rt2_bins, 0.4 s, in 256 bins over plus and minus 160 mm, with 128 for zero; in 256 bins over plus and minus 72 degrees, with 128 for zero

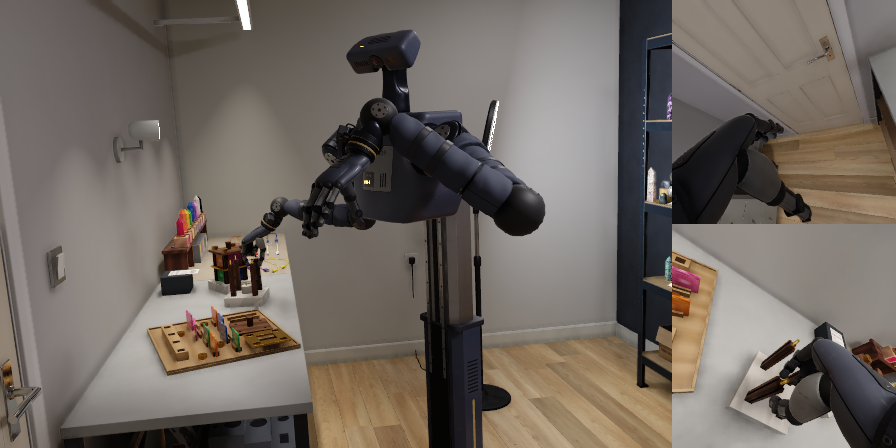R 166 -709 155, 2 -2 -100, 78 -62 3, 14, tips 15 26 124, 15 68 125, 7 43 74, -10 40 66, -22 40 59. L 457 319 436, 0 0 -100, -100 0 0, 96, tips 15 12 123, 21 -106 124, 4 -106 125, -13 -107 122, -28 -104 102. Base. Camera 1071 1307 625, -52 -84 -16, -84 54 -6

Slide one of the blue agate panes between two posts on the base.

0 128 128 146 128 128 128 218 128 128 128 128 128 128 128 128 128 128 128 128 128 128 128 128 128 128 128 128 128 0 128 128 128 128 128 128 128 128 128 128 128 128 128 128 128 128 128 128
